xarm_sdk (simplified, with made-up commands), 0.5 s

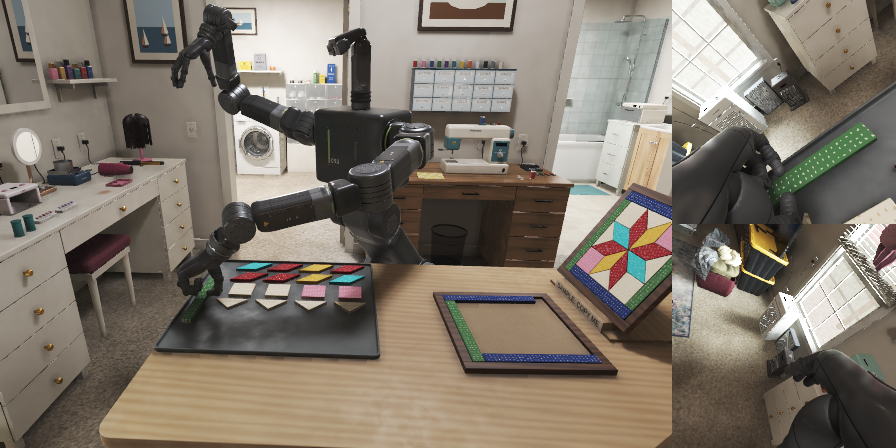R 344 -395 473, 0 0 -100, 100 0 0, 96, tips 15 -12 123, 21 106 124, 4 106 125, -13 107 122, -28 104 102. L 649 62 17, 0 0 -100, -64 77 0, 9, tips 18 -29 107, 18 -63 108, 7 -44 69, -10 -40 61, -21 -39 55. Base. Camera 1059 851 514, -69 -63 -35, -67 74 1
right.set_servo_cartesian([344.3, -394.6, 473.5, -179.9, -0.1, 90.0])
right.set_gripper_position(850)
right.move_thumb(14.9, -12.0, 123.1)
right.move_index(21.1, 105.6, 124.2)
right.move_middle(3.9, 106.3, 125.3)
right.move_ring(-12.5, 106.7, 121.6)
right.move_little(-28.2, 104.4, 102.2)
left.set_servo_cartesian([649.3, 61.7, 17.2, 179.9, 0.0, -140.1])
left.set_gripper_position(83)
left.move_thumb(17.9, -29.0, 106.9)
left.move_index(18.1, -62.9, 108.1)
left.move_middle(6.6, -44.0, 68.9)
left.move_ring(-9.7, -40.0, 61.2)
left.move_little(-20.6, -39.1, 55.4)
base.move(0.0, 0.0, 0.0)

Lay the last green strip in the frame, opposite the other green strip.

right.set_servo_cartesian([343.9, -394.6, 473.6, -179.9, -0.1, 90.0])
left.set_servo_cartesian([616.7, 108.8, 64.7, 180.1, -0.4, -140.1])
left.set_gripper_position(0)
left.move_thumb(18.2, -32.5, 105.1)
left.move_index(18.4, -58.6, 105.8)
left.move_middle(6.6, -44.0, 65.4)
left.move_ring(-10.1, -41.2, 58.4)
left.move_little(-20.6, -40.1, 53.0)
base.move(-0.1, 0.1, 0.0)
